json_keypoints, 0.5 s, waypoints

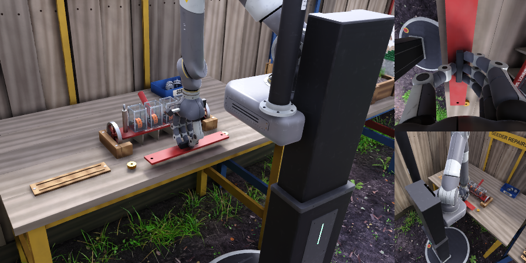R 349 161 65, 1 1 -100, 100 8 1, 10, tips 0 -19 174, 30 13 177, 0 14 177, -30 14 177. Base. Camera -634 756 719, 74 -48 -47, -52 -85 4
{"arm": {"points": [348.1, 160.1, 185.4, 334.5, 159.8, 65.3, 363.9, 162.1, 65.6], "thumb": [0.0, -19.1, 174.4], "index": [30.3, 13.5, 177.3], "middle": [0.0, 13.7, 177.4], "ring": [-30.3, 14.0, 177.1]}, "base": [0.0, 0.0, 0.000]}

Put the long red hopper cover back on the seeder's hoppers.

{"arm": {"points": [396.8, 164.9, 320.4, 387.7, 164.9, 200.4, 407.7, 166.4, 200.5], "thumb": [0.0, 10.8, 158.3], "index": [30.3, -3.0, 170.5], "middle": [0.0, -3.0, 170.6], "ring": [-30.3, -0.9, 170.1]}, "base": [-0.1, 0.0, 0.000]}
